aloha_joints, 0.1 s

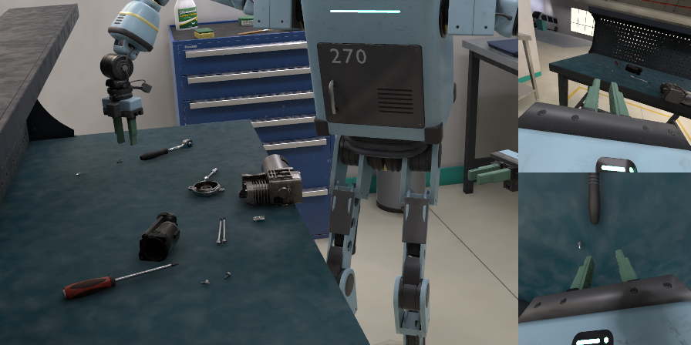R joints 27 112 -65 96 -58 39 166, 202 -670 83, 1 3 -100, 22 98 3, 40. L joints 21 81 -53 111 -132 -39 8, 406 313 142, 72 -70 0, -70 -72 -1, 18. Torso joints 480. Base. Camera 1888 489 697, -86 -39 -34, -39 92 -5
[0.375, 1.413, -0.928, 1.938, -2.311, -0.688, 0.136, 0.16, 0.465, 1.963, -1.143, 1.671, -1.012, 0.674, 2.894, 0.36, 0.480, 0.000, 0.000, 0.000]

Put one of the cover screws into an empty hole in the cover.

[0.375, 1.411, -0.929, 1.936, -2.313, -0.687, 0.137, 0.16, 0.392, 1.934, -1.130, 1.532, -0.906, 0.713, 3.002, 0.36, 0.480, 0.000, 0.000, 0.000]
